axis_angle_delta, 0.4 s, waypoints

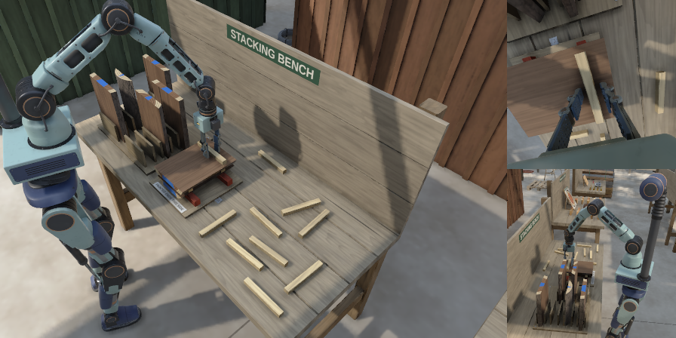R 553 -85 121, 1 0 -100, 95 30 1, 42. Base. Camera 191 -1221 1144, 31 65 -69, 90 -43 1

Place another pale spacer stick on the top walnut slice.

position: 0.0 -0.1 1.6; rotation: -0.38 -0.62 -0.69 0.1
base: 0.0 0.0 0.0
